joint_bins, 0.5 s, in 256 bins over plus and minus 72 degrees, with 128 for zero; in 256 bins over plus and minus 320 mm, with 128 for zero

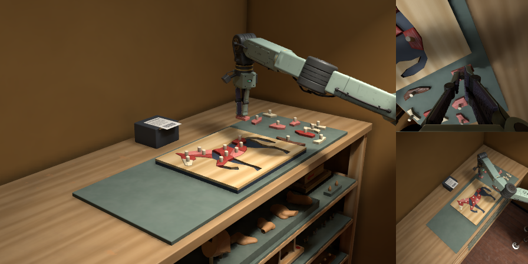R joints -43 113 95 67 67 95 -87, 833 84 97, -1 0 -100, 89 -46 0, 9. Torso joints 586. Base. Camera -118 1448 617, 61 -71 -34, -76 -65 0

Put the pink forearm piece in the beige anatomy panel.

109 123 116 141 134 132 202 0 128 128 128 128
